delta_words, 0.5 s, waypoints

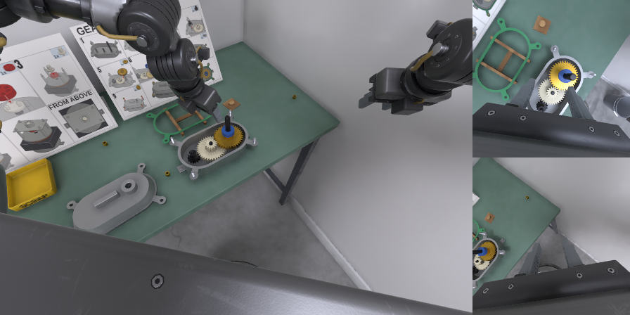R 307 339 360, 4 86 50, 100 1 -9, 41. L -78 439 432, 19 94 28, 82 1 -58, 62. Base. Head 11 57. Camera 594, 0 84 54, 100 0 0

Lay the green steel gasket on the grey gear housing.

R left 1 away 1 tipaway 0 L left 81 down 1 away 90 tipnear 10 cw 14 tipleft 9 open 17 B500500499 E498500
